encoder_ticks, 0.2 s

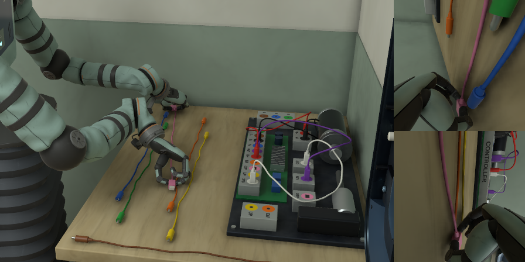R joints 39 7 -59 77 32 -135 97, 446 -94 843, -5 -68 -73, 100 -8 0, 6, tips 14 23 91, 16 47 93, 5 36 62. L joints 15 32 -23 92 8 -90 48, 475 399 843, -6 68 -73, -100 -9 0, 5, tips 15 -26 90, 15 -50 92, 6 -37 56. Torso joints 331. Base. Camera 386 -1238 1484, 9 91 -40, 100 -9 1
2488,2123,1375,2925,2412,515,3148,6,14,23,91,16,47,93,5,36,62,2220,2415,1785,3097,2143,1019,2599,5,15,-26,90,15,-50,92,6,-37,56,331,0,0,2048

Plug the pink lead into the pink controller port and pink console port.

2470,2133,1428,3008,2425,462,3141,0,16,43,81,20,27,78,5,36,59,2219,2414,1821,3166,2202,955,2590,0,17,-44,81,19,-32,80,6,-37,55,331,0,0,2048
